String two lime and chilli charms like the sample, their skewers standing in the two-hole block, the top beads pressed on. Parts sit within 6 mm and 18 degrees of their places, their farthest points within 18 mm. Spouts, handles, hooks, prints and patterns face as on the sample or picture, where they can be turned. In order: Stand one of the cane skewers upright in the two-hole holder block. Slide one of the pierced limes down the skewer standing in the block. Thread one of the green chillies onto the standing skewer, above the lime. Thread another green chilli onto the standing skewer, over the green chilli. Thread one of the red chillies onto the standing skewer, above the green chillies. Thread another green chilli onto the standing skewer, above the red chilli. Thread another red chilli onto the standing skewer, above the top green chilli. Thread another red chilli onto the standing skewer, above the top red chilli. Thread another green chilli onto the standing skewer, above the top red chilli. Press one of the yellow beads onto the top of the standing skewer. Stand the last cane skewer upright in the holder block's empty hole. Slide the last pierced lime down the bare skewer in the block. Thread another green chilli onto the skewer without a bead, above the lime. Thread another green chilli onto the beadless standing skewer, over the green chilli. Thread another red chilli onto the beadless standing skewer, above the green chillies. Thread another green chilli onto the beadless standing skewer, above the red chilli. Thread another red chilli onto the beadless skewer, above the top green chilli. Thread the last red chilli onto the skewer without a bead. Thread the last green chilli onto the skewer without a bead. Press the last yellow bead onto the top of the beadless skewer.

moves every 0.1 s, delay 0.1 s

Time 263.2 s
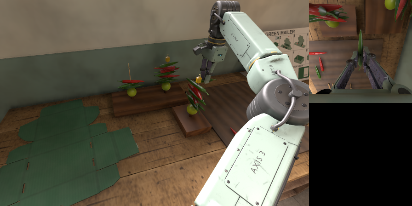C541 R552584392496600499475500597012e563552306

R452469501500496500500
R447473492500493500500
R446481484500492500500
R446486479500492500500
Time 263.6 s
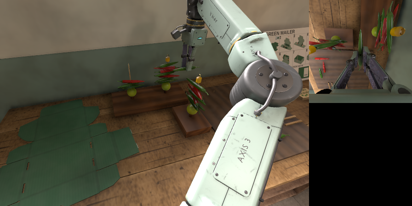C541 R530571391497600499467500595012e553545311

R445488483500493501500
R444487491499494501500
R443487506499495501500
R447487519500498500500
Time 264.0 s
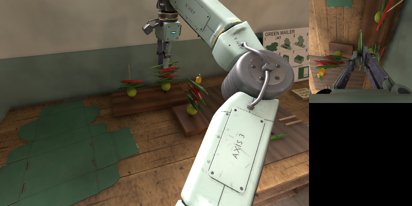C541 R506565386497600498458500591012e548541313

R450491523501499498500
R452494522502500497500
R456498517502500498500
R462502511502500499500
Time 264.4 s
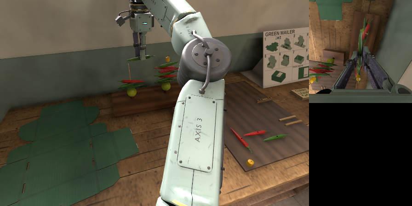C541 R484561395499600499457501590012e524539322

R474504505
R483504502
R493502501
hold
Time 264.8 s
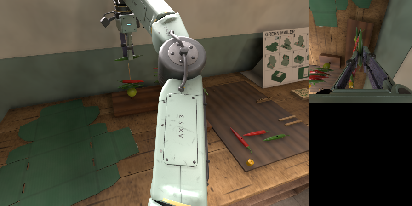C541 R474562397500600500457500590012e513539325

R500500500
hold
R500500499
R500501495
R499501491
R500502490
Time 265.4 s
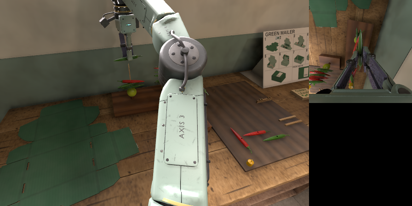C541 R473563396500600500457500590012e514539325

R500502492
R500503496
R499504499
R500505500
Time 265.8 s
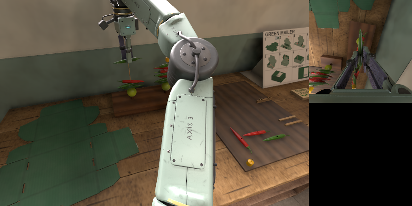C541 R473564393500600500457500590012e519539324

R500507500
R500510500
R500513501
R500518501
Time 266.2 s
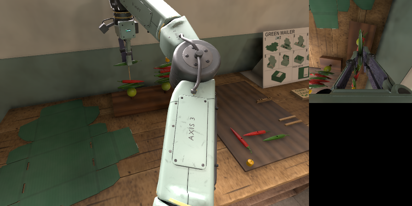C541 R473567393500600500457500590012e520541324

R500524500
R500527500
R501528500
R500525501
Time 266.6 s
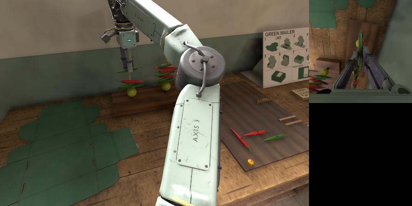C541 R473575393500600500457500590012e525545325

R500521501
R500514500
R500509500
R500505500
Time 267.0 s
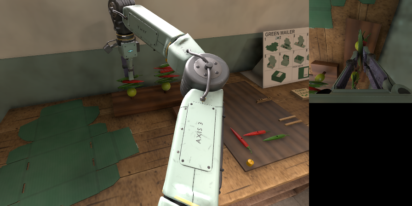C541 R473584393500600500457500590012e528548326

hold
hold
R500501500500500499510
R500501500500500499509
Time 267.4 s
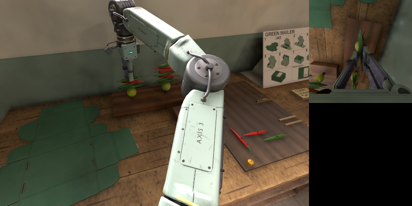C541 R473585393500600500457500590012e528549326

hold
hold
R500496500
R500490500
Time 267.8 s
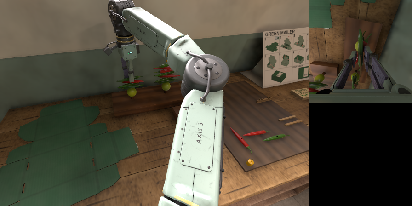C541 R473585393501600500457500590021e528549326

R492485496
R477482488
R478481475
R496484459
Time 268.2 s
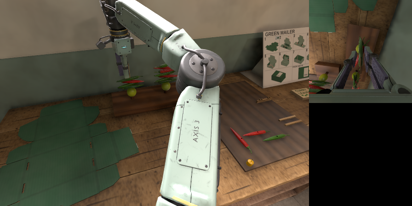C541 R467578389501600500457500590021e525546326

R519488452
R536492451499502501500
R545496454499503501500
R549498456499503500500
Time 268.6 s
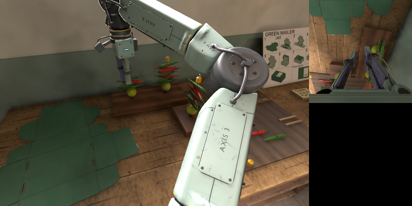C541 R476573369500600501458499591021e540542318

R550500458499504500500
R550501459498504500500
R552501460498503500500
R552501461499503500500
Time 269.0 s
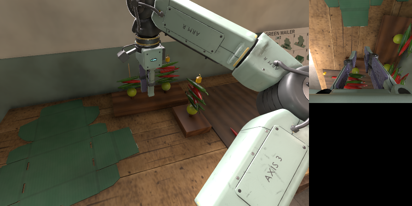C541 R497573351500600501463499593021e562543301

R555503462499504500500e537503445
R555505466498504500500e531500441
R557507469499504499500e525498437
R557510475499504499500e520503441
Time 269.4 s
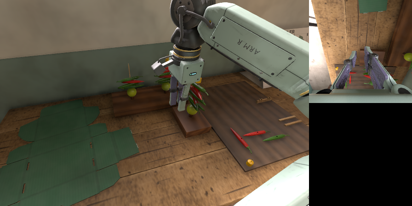C541 R521575336500600501468499595021e579546278

R559513481499504500500e514502444
R561517488499505500500e510505452
R560519496499505499500e508511467
R559522505499505499500e505510478
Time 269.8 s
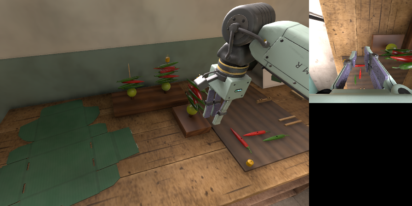C541 R547581328500600500475500597021e585547254

R558525512500504500500e502504485
R557526515500503500500e503508493
R554527515500502499500
R547526515
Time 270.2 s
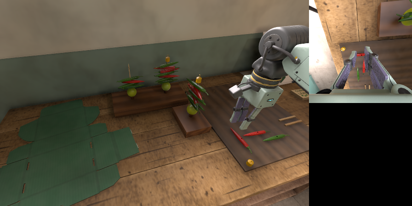C541 R572592333499600499480501598021e587551247

R543524515
R538523515
R535523515
R533523515
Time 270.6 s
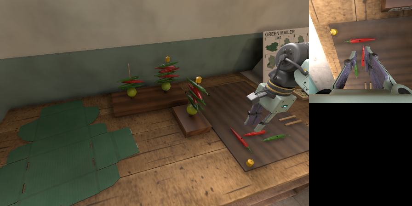C541 R590602339499600499480501598021e589558250

R528520513
R519514509
R510507506
hold
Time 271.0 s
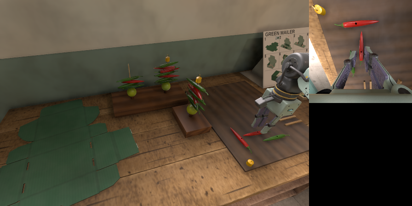C541 R601610343500600499481501598021e590563255

R501500501
R500500500
hold
R500502500501501500500
R501506500
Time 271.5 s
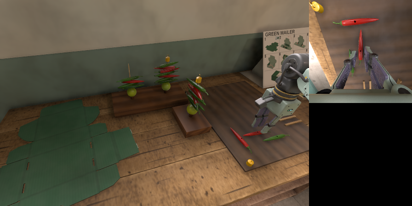C541 R601610344500600500481500598021e590563256

R500510500
R500515501
R500515501
R500512500
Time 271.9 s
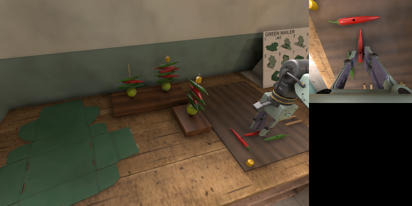C541 R601615344500600500481500598021e590565255

R500506500
R500502500
hold
R500500500500500500488
hold
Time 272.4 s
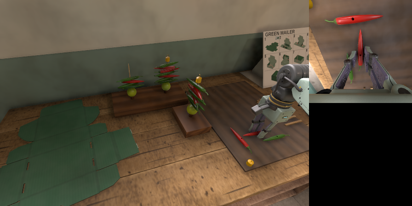C541 R601617344500600500481500598021e591567255

hold
hold
hold
hold
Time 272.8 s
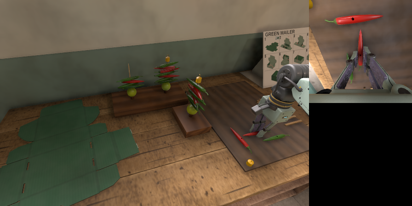C541 R601617344500600500481500598012e591567255

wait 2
R500493500
R499485500
R496472498
R490463495
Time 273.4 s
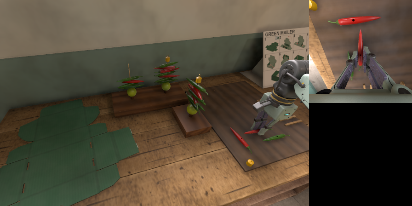C541 R601613344500600500481500598012e590565255

R474463487500500498500
R456471479500500496500
R447480476500500497500
R443486475
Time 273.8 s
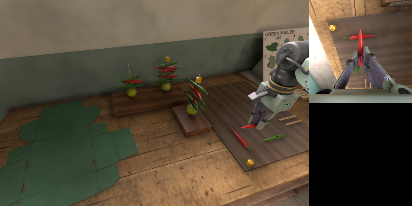C541 R587598338505600501481500598012e589557250

R442489477
R439489481
R437489486
R437490491
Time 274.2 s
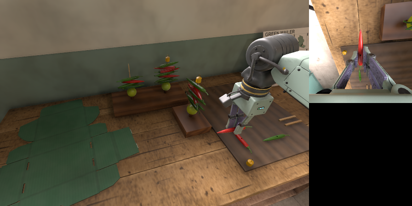C541 R562593329505600501481500598012e587551244

R438490496500502501500
R441490500500504501500
R453491504499513501500e491486530
R463492508499523501500e492490530
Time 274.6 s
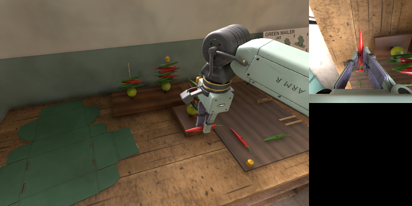C541 R536589327506600501486500599012e584543252

R469492510500530502500e493495530
R473492511500532501500e493497529
R474491513500533500500e491497530
R474491515500534500500e489498532
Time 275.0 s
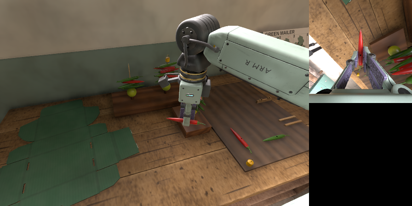C541 R523585332505600498530500595012e580540265

R474490517501535500500e488499532
R475489519501534500500e485495529
R474488521500534500500e483494530
R474487523500534500500e481495531
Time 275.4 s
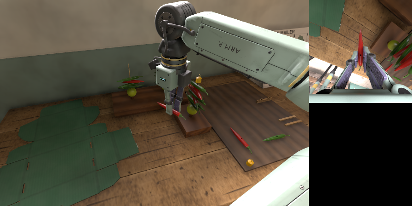C541 R512580339503600496574500567012e574538279

R475487525501533500500e480499532
R475486527501533500500e478496528
R476486529501533500500e476496528
R476485529501533500500e474495527
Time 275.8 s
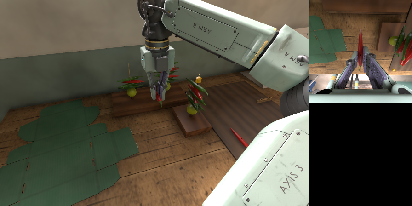C541 R499573353501600495599500516012e562536296

R478486528501533500500e475499526
R479486527501534500500e474496521
R480487527500534500500e474497520
R479487527501534500500e473498520
